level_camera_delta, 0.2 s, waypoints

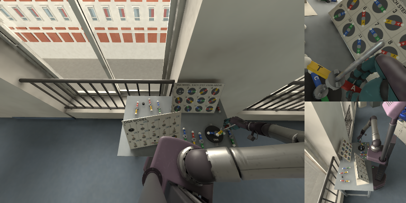R 571 768 231, -5 100 -1, -56 -2 83, 10, tips 16 34 125, 25 58 126, 7 59 125, -11 43 56, -22 42 51. Base. Camera 921, 0 86 51, 100 0 0

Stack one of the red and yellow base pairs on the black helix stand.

R500549500500500500490t501511497i498494498m499496498r500500500l501500500
